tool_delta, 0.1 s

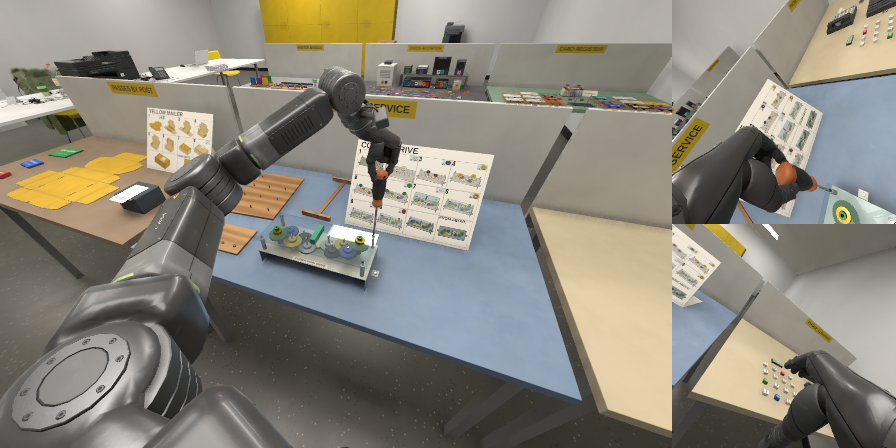R 566 369 -18, 24 91 35, 51 -42 75, 96, tips 15 -12 123, 21 106 124, 4 106 125, -13 107 122, -28 104 102. L 104 300 544, -1 100 0, -87 -1 -48, 12, tips 16 -26 125, 16 -61 126, 7 -45 62, -11 -43 56, -22 -42 51. Base. Head 37 38. Camera 592, -2 64 77, 100 3 0

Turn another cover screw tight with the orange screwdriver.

R500500500t500500500r500500500 L497502501500501442488t501490498i502511497m500500500r500500500l500500500 B500500500
